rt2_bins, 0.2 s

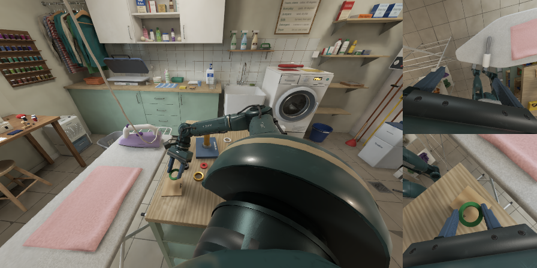R 404 -368 72, 2 53 -85, 100 -4 0, 50. L 436 321 428, 0 0 -100, 0 -100 0, 110. Base. Head -58 33. Camera 76 -76 564, 44 -71 -55, -85 -53 0

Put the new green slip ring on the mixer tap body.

0 130 104 148 85 132 66 156 128 128 128 128 128 128 0 128 128 128 128 128
